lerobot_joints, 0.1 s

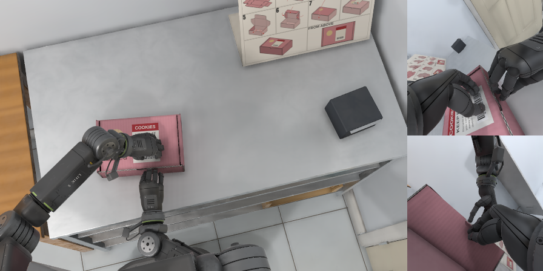R joints -12 8 -46 84 74 58 -67, 400 -53 68, 78 -12 -61, 61 -9 79, 0, tips 12 34 105, 18 41 105, 3 41 105, -10 42 102, -23 44 92. L joints 39 13 -65 78 -115 57 136, 444 -70 90, 1 -2 -100, 1 100 -2, 27, tips 12 -20 105, 18 -59 105, 4 -59 105, -11 -59 102, -23 -61 92. Torso joints 872. Base. Camera 80 -141 1402, 28 -7 -96, -23 -97 0
{"right_j1.pos": -12.5, "right_j2.pos": 7.7, "right_j3.pos": -45.5, "right_j4.pos": 83.8, "right_j5.pos": 73.9, "right_j6.pos": 57.9, "right_j7.pos": -66.7, "right_grip.pos": 0, "right_thumb_x.pos": 11.8, "right_thumb_y.pos": 33.5, "right_thumb_z.pos": 104.8, "right_index_x.pos": 18.1, "right_index_y.pos": 40.7, "right_index_z.pos": 105.0, "right_middle_x.pos": 3.4, "right_middle_y.pos": 41.4, "right_middle_z.pos": 105.0, "right_ring_x.pos": -10.3, "right_ring_y.pos": 42.3, "right_ring_z.pos": 102.0, "right_little_x.pos": -23.5, "right_little_y.pos": 44.3, "right_little_z.pos": 92.0, "left_j1.pos": 39.1, "left_j2.pos": 13.2, "left_j3.pos": -64.9, "left_j4.pos": 77.8, "left_j5.pos": -114.7, "left_j6.pos": 57.0, "left_j7.pos": 135.6, "left_grip.pos": 33, "left_thumb_x.pos": 11.6, "left_thumb_y.pos": -19.9, "left_thumb_z.pos": 104.7, "left_index_x.pos": 18.1, "left_index_y.pos": -59.5, "left_index_z.pos": 105.5, "left_middle_x.pos": 3.6, "left_middle_y.pos": -59.0, "left_middle_z.pos": 105.1, "left_ring_x.pos": -10.6, "left_ring_y.pos": -59.4, "left_ring_z.pos": 102.4, "left_little_x.pos": -23.1, "left_little_y.pos": -61.4, "left_little_z.pos": 92.0, "t1.pos": 872.4, "forward.pos": 0.0, "left.pos": 0.0, "turn_left.pos": 0.0}

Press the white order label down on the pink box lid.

{"right_j1.pos": -12.5, "right_j2.pos": 7.7, "right_j3.pos": -45.5, "right_j4.pos": 83.9, "right_j5.pos": 73.9, "right_j6.pos": 57.8, "right_j7.pos": -66.8, "right_grip.pos": 0, "right_thumb_x.pos": 12.2, "right_thumb_y.pos": 37.3, "right_thumb_z.pos": 103.7, "right_index_x.pos": 18.1, "right_index_y.pos": 41.4, "right_index_z.pos": 104.9, "right_middle_x.pos": 3.4, "right_middle_y.pos": 41.3, "right_middle_z.pos": 104.9, "right_ring_x.pos": -10.3, "right_ring_y.pos": 42.6, "right_ring_z.pos": 102.0, "right_little_x.pos": -23.5, "right_little_y.pos": 44.2, "right_little_z.pos": 92.0, "left_j1.pos": 38.3, "left_j2.pos": 13.5, "left_j3.pos": -65.0, "left_j4.pos": 77.9, "left_j5.pos": -114.4, "left_j6.pos": 56.5, "left_j7.pos": 135.1, "left_grip.pos": 38, "left_thumb_x.pos": 19.5, "left_thumb_y.pos": -16.2, "left_thumb_z.pos": 104.7, "left_index_x.pos": 18.1, "left_index_y.pos": -59.7, "left_index_z.pos": 105.5, "left_middle_x.pos": 3.7, "left_middle_y.pos": -58.6, "left_middle_z.pos": 105.1, "left_ring_x.pos": -10.6, "left_ring_y.pos": -59.0, "left_ring_z.pos": 102.4, "left_little_x.pos": -23.1, "left_little_y.pos": -61.5, "left_little_z.pos": 92.0, "t1.pos": 871.9, "forward.pos": -0.1, "left.pos": -0.1, "turn_left.pos": 0.0}
